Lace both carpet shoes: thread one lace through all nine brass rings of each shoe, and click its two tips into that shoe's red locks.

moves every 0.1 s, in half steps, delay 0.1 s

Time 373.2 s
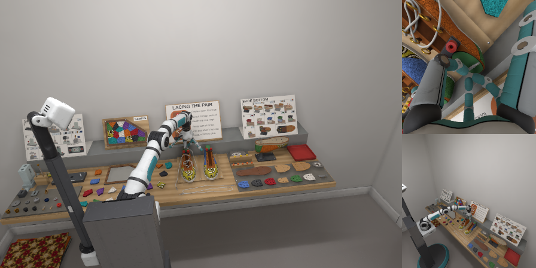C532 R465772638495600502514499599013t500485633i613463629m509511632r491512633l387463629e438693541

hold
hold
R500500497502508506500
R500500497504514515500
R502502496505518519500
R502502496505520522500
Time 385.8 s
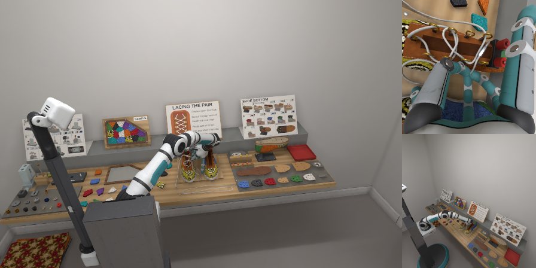C532 R476783618438576522545510589000t500492635i608465633m505504636r495504637l388464630e461692529

R500492497497502497500i495502504l506502505
R502488496496502495500i494502504l506502505
R500486497496500493500i495502504l506502505
R502486499496500493500i494502504l506502504
R503486497496500493500i494502504l507502504
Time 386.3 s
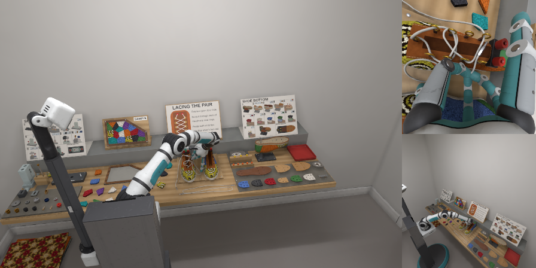C532 R477781618442578521546511588000t500494634i602467639m505504635r495503636l397467638e459690528

R502486496495502494500i497501502l507502504
R500490497496500495500i497501501l507502504
Ri498501501l507502504
Ri497501501l506502503
Ri496501502
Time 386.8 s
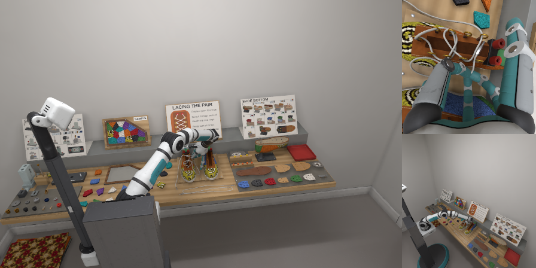C532 R477780617445581519546511588000t500494634i595469642m505504635r495503636l408470644e459689528

Ri496501502
Ri496501502
hold
hold
R497494497501498494500
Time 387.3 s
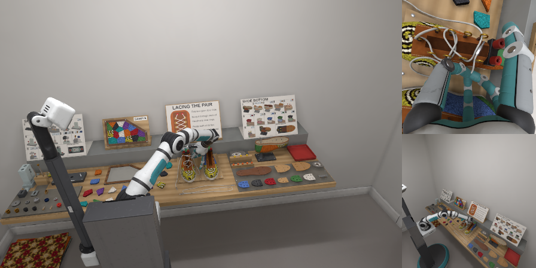C532 R478780617445581519546511588000t500494634i590471645m505504635r495503636l410471645e459689528

R499490496500496490500i499500500
R499484496498494488500
R499486496498492488500
R500486497500492487500
R500486497500492487500
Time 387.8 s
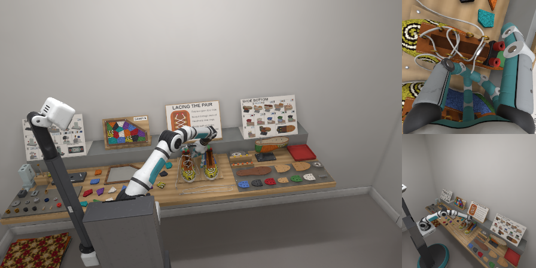C532 R478777617452586515542508590000t500494634i589471645m505504635r495503636l410471645e456685528

R497486497498492488500
R497486497498490488500
R499482496499488486500
R498480494500486484500
R496476493503484485500
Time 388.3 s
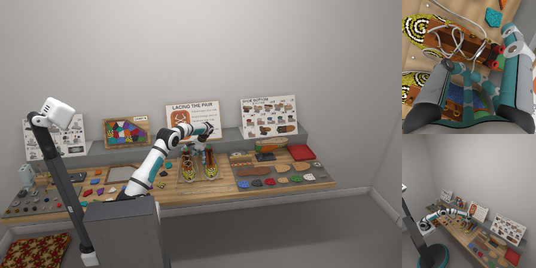C532 R478773616462592510534504594000t500494634i589471645m506504635r495503636l410471645e452682528

R496474493504482483500
R496472493503482482500
R496472493502482483500
R492468494502480483500
R491462495503480482500
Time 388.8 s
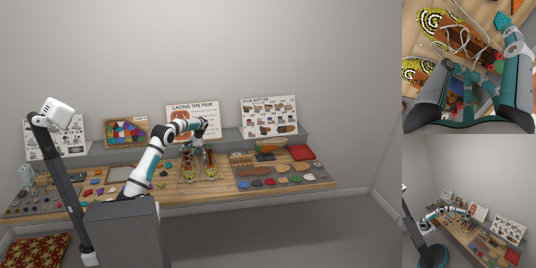C532 R478768615473596507519498598000t500494634i589471645m506504635r495503636l410471645e448676526

R486456496502482483500
R485452497500484484500
R483448498500484484500
R482450500500484487500
R484458500500488490500
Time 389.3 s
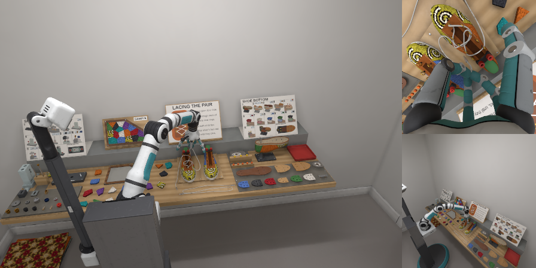C532 R474755615488599505500495600000t500494634i589471645m506504635r495503636l410471645e440667522

R489468499500492490500
hold
hold
R502498499
hold
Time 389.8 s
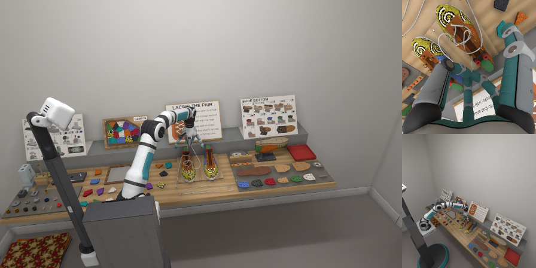C532 R473751615492600504497495600000t500494634i589471645m505504635r495503636l410471645e438665521

hold
hold
hold
hold
hold
